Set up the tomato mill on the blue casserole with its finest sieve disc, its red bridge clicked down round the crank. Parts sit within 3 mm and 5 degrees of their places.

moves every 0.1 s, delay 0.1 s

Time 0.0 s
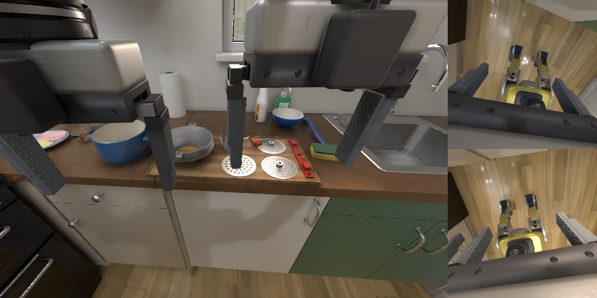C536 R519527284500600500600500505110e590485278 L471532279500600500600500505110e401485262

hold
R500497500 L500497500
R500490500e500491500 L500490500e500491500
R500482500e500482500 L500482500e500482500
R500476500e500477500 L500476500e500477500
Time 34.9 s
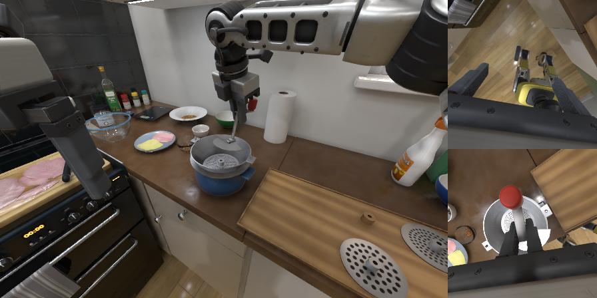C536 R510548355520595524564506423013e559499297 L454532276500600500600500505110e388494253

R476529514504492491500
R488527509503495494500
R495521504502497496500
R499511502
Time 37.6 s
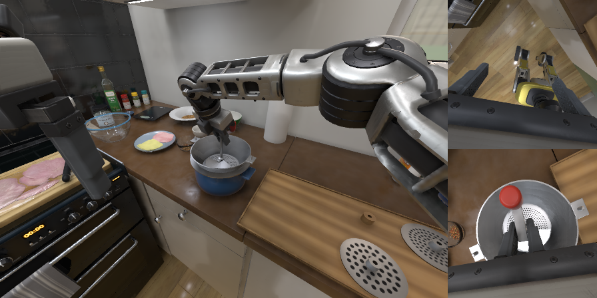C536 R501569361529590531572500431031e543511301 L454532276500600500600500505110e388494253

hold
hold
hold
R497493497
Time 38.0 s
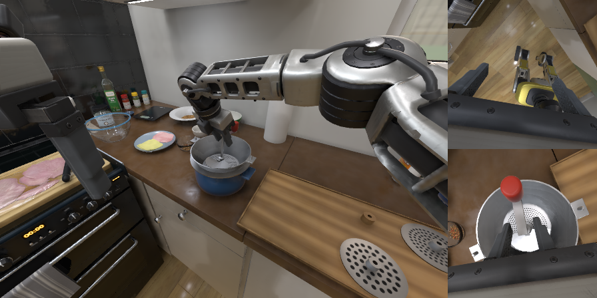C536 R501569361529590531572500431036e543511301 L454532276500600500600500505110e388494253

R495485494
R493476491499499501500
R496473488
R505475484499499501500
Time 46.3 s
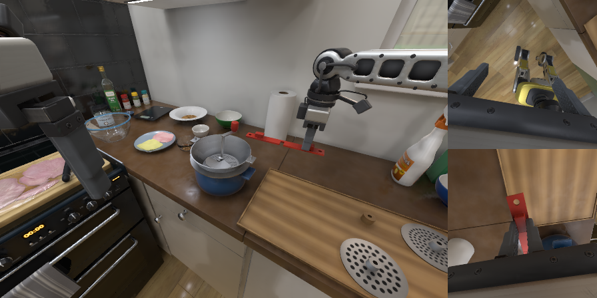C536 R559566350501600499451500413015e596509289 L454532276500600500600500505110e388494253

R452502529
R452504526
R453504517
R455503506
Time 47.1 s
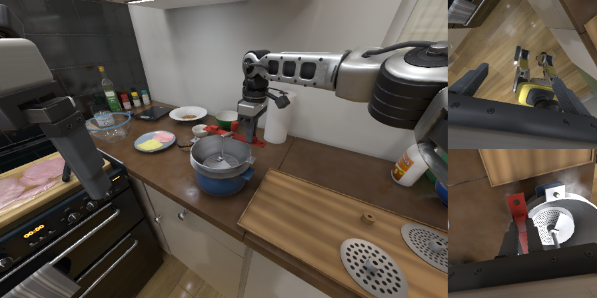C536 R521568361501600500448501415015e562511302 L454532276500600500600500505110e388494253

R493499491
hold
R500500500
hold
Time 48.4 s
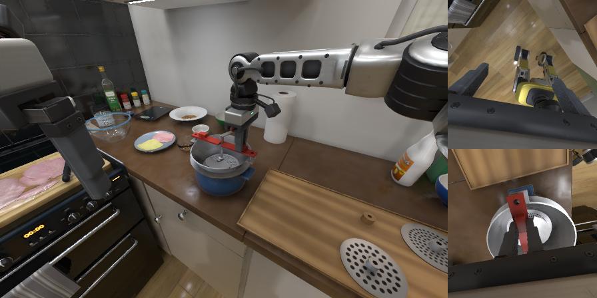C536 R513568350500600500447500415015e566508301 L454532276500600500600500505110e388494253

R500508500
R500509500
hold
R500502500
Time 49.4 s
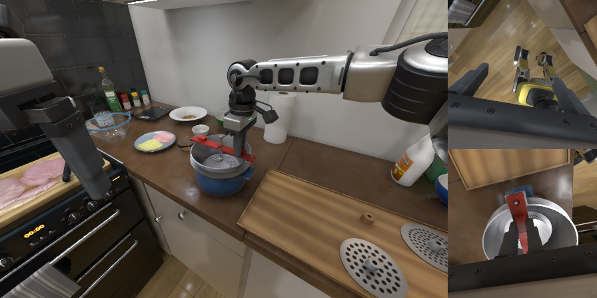C535 R512572350500600501447501415015e566510301 L454532276500600500600500505110e388494254

R501514500499500498500
R501517500
R501519500498499497500
R501521500
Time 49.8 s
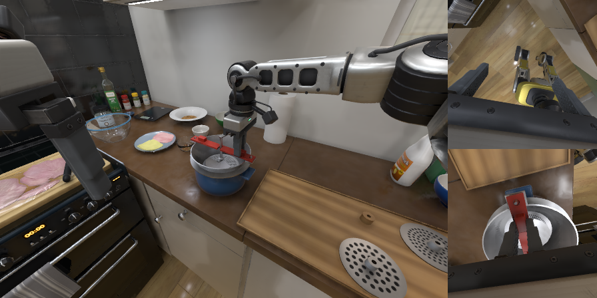C535 R512572350501600501447501415015e565510302 L454532276500600500600500505110e388494254

R501522501498500497500
hold
hold
R501518501499499499500
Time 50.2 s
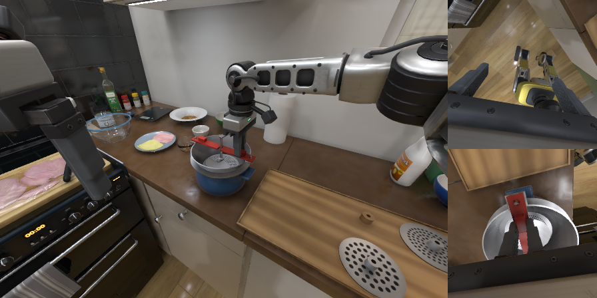C535 R512572350502600500447501415015e564510303 L454532276500600501600500505110e388494254

R501514501
R501509501500499500500
R501505501
R501500501500499501500
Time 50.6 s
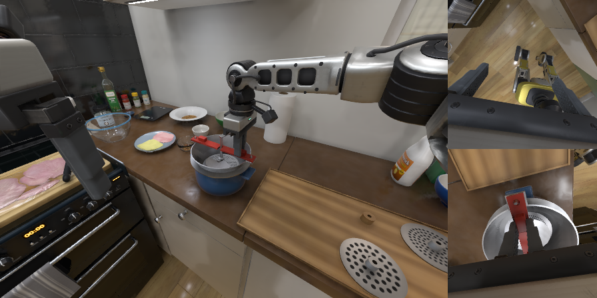C535 R513572350502600500447501415015e565510302 L454532276500600500600500505110e388494254

R501497501
R500496501501500502500
hold
hold
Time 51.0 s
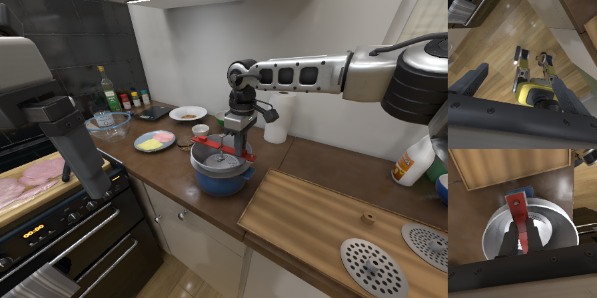C536 R513572349501600500448500415015e566510301 L454532276500600500600500505110e388494253

R499497500501500501500
hold
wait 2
R499498499
hold
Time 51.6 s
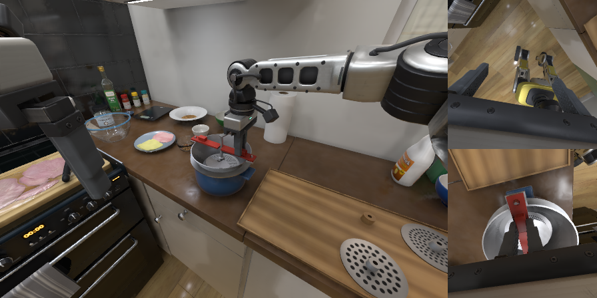C536 R513572349501600500448501415015e565510301 L454532276500600500600500505110e388494253

hold
R499499500
R499501500
hold
R500500500501500501521
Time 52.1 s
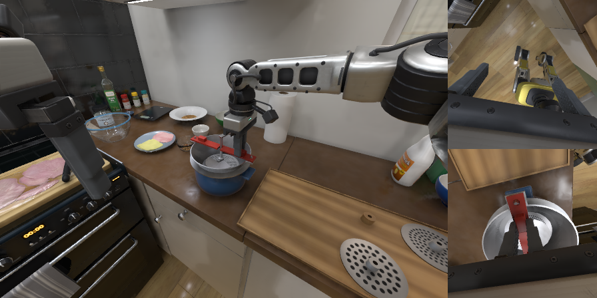C536 R512572349501600500448501415015e565510301 L454532276500600500600500505110e388494253

hold
hold
hold
R500499500
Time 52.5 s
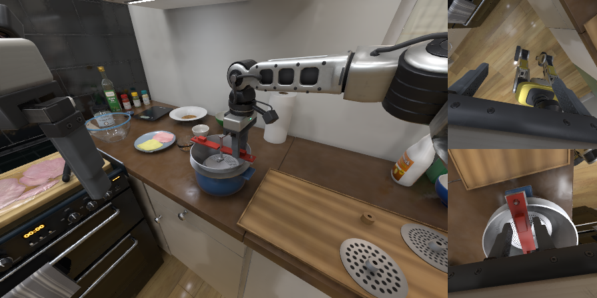C536 R512572349501600501448501415036e566510301 L454532276500600500600500505110e388494253

R500492500
R500484499
R500475497
R500469494500500500540e499483494
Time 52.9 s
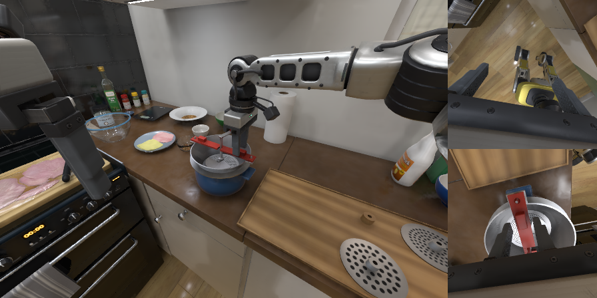C536 R512568349500600501448501415036e566508301 L454532276500600500600500505110e388494253

R499468482500500500540e505478490
R497470468500500500540
R496473457500500500534
R496477453
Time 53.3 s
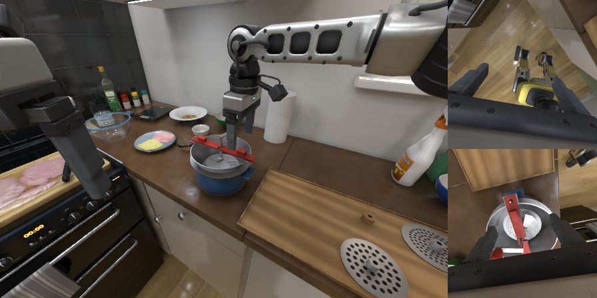C536 R512555342500600501448501415091e569500296 L454532276500600500600500505110e388494253

R496481453
R496484456
R497488466
R498492477
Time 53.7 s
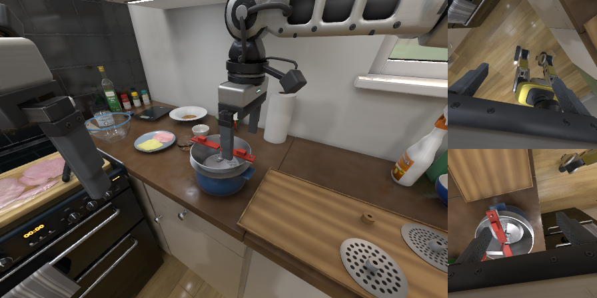C536 R510547322500600502448502415110e575492290 L454532276500600500600500505110e388494253

R499496489
R499499496499500500500
hold
hold
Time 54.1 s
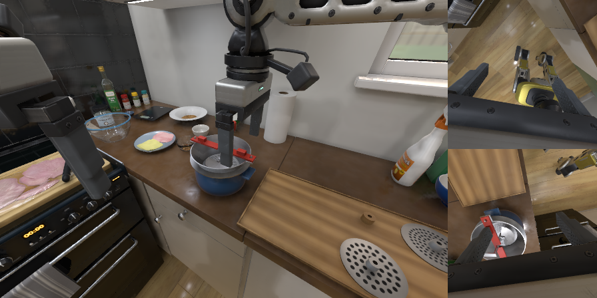C536 R510544316500600501448501415110e577490289 L454532276500600500600500505110e388494253

hold
hold
hold
hold
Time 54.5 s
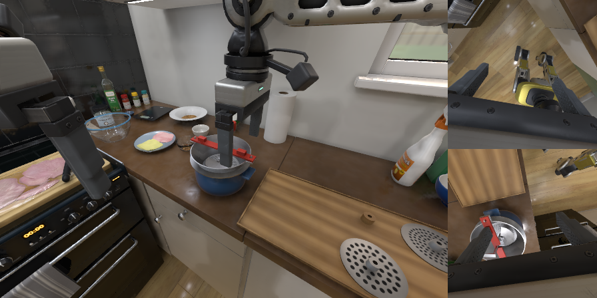C536 R510544316500600501448501415110e576490289 L454532276500600500600500505110e388494253

hold
hold
hold
hold
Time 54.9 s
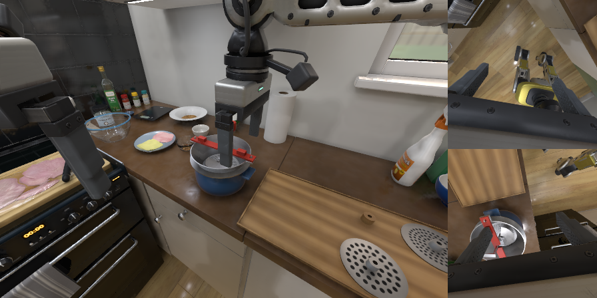C536 R510544316500600501448501415110e576490289 L454532276500600500600500505110e388494253

done
